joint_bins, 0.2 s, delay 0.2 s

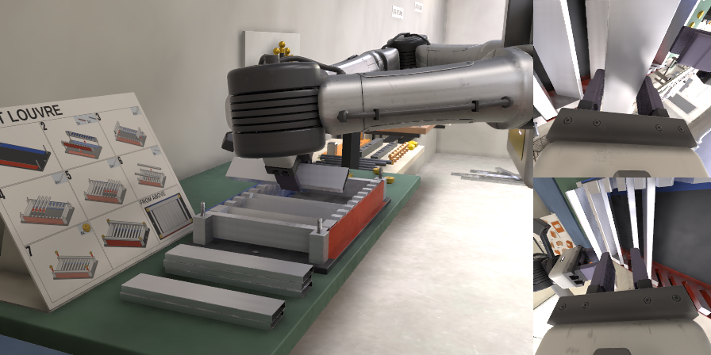R joints 94 51 -104 111 115 -39 51, 501 -124 148, 8 70 -71, -8 -70 -71, 27. L joints 85 31 -94 109 99 -47 65, 459 -19 132, -7 -64 -76, -8 -76 65, 49. Torso joints 270. Base. Camera 199 1008 365, 29 -93 -23, -95 -30 2

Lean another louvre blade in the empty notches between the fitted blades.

128 128 128 128 128 128 128 72 123 125 127 125 125 131 126 105 128 128 128 128
